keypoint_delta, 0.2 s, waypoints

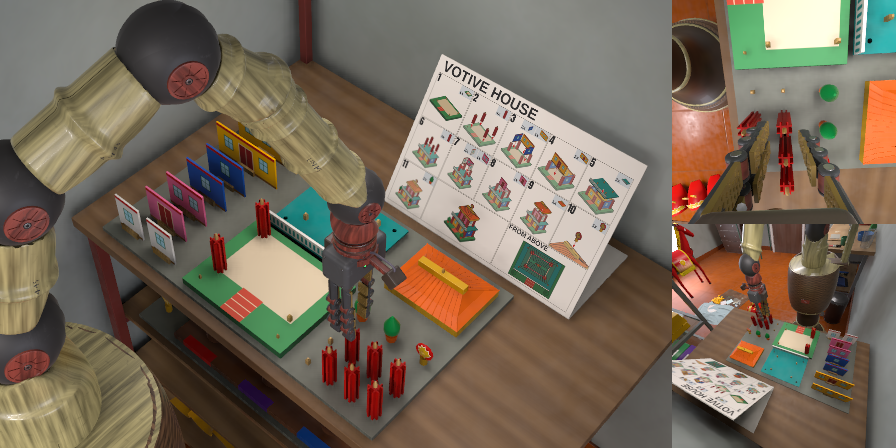R 25 1329 989, 0 100 0, 67 0 74, 36. Base. Camera 1461, 0 75 66, 100 0 0

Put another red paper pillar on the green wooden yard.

R499500502 B500500500
